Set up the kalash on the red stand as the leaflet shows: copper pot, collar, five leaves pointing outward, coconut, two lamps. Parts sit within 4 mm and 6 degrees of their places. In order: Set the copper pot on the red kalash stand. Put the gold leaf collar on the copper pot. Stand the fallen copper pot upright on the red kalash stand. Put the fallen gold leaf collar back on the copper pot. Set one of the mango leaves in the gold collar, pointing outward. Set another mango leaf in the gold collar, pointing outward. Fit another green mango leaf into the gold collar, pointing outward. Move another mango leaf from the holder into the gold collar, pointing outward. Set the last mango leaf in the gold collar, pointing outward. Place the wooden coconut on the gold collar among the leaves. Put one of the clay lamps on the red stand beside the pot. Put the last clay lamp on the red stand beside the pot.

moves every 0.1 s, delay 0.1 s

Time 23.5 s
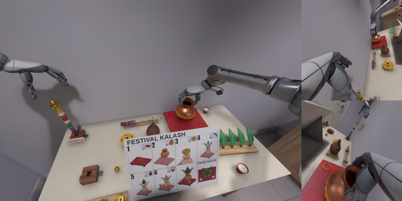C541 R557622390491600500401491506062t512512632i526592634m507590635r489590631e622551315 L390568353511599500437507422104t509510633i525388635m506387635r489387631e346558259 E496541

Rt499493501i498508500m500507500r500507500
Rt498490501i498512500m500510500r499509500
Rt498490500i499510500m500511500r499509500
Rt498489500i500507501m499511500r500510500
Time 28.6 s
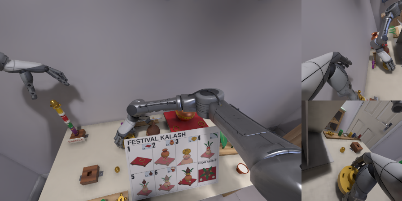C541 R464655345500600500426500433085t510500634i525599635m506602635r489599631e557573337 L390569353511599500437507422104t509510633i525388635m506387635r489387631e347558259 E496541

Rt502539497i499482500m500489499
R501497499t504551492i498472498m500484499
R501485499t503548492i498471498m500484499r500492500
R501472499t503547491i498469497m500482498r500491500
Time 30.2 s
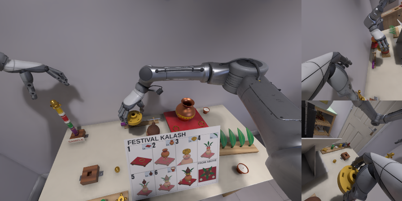C541 R479609353500600500417500445079t511503634i526598636m506601635r489595631e579543338 L390568353511599500437507422104t509510633i525388635m506387635r489387631e347558259 E496541

R556489526500514500500t502549492e541490484
R555490526500514500500t502549492
R556492526500514499500t502549492
R557493526500514499500t502549492e532497482
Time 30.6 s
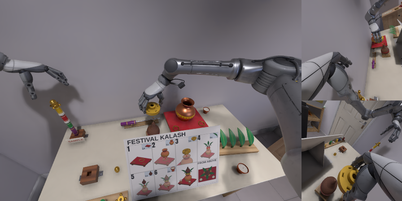C541 R503604365499600500407499464079t511503634i526598636m506601635r489595631e599539331 L390568353511599500437507422104t509510633i525388635m506387635r489387631e347558259 E496541

R557495525500514500500t502549492r501493500e529494481
R558497525500514500500t502548492
R558498525500515499500t502548492
R557498525500515499500t502549492
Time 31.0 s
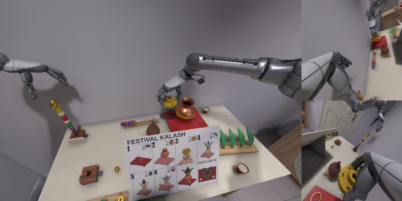C541 R527602376499600500401499485079t511503634i526598636m506600635r489595631e613537322 L390568353511599500437507422104t509510633i525388635m506387635r489387631e347557259 E496541

R555499523500514500500t502549492e515498488
R552500522500513500500t501549492
R539505516500510499500t501549492
R523510508500506499500t501549491
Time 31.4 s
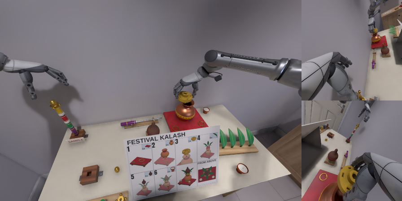C541 R551602387499600500400499506079t511503634i526598636m506600635r489595631e621537315 L390568353511599500437507422104t509510633i525388635m506387635r489387631e346558259 E496541

R510507504t501549491
Rt501548492
Rt501548492
Rt501549492
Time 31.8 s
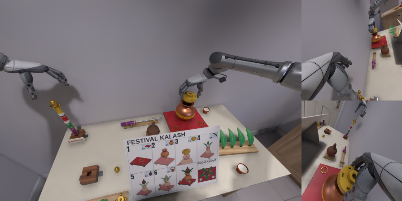C541 R557605390499600500401499512079t511503634i526598636m506600635r489595631e622539314 L390568353511599500437507422104t509510633i525388635m506387635r489387631e346558259 E496541

Rt501549491
R499504499501498500500t501549491
R499509500501496500500t501548491
R499511500t501548491
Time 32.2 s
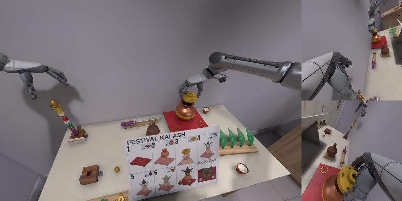C541 R557606390500600500401500510079t511503634i526598636m506600635r489595631e622540314 L390568353511599500437507422104t509510633i525388635m506387635r489387631e346558259 E496541

R500511500t501548492
R500511499t501548492
R501511499t501548492m501484499
R501506499t501548491
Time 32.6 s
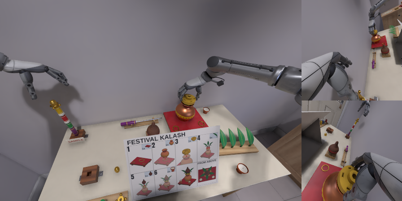C541 R557611390500600500400500508079t511503634i526598636m506600635r489595631e621543315 L390568353511599500437507422104t509510633i525388635m506387635r489387631e346558259 E496541

R500501499t501548492
Rt501548491
Rt500548491
Rt500548491
